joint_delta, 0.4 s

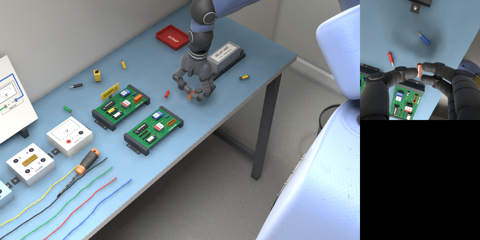R joints 105 48 -122 112 -64 -1 -41, 718 -291 66, 8 3 -100, -97 -22 -8, 6, tips 0 -16 159, 15 12 160, -15 12 160. Torso joints 715. Base. Camera -120 744 1373, 44 -51 -74, -75 -66 1

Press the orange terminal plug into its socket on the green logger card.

R500582538606610395556494t500509495i500493497m500493497 B500500501
